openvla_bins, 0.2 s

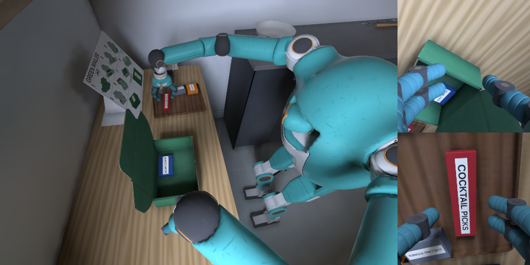R -172 -186 965, -1 49 87, -100 7 -5, 52, tips 0 -36 146, 12 34 146, -12 34 146. L -41 218 500, -16 39 91, -78 51 -36, 40, tips 0 29 146, 12 -28 147, -12 -28 147. Base. Camera 1508, 0 -60 -80

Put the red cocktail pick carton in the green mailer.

128 136 139 128 128 128 107 128 128 128 128 128 128 128 128 128 128 128 128 128 128 128 81 128 128 128 128 128 128 128 128 128 128 128 128
